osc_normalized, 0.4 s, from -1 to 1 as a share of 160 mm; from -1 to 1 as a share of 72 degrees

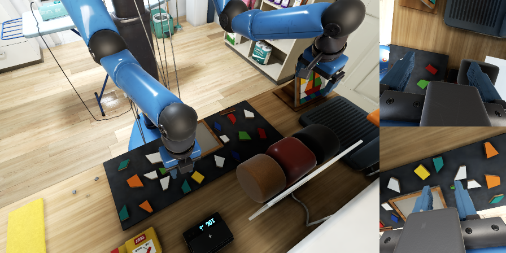R 627 -123 943, 0 -1 -100, -10 -99 1, 40. L 614 362 1066, -4 37 -93, 100 2 -3, 94. Base. Camera 836 -210 1449, -53 29 -80, 48 88 0

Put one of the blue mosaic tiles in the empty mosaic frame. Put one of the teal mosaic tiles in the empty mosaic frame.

[0.014, 0.052, -0.004, 0.005, 0.000, -0.003, 0.16, 0.002, 0.029, 0.017, 0.010, -0.018, 0.040, -1.00, 0.000, 0.000, 0.000]
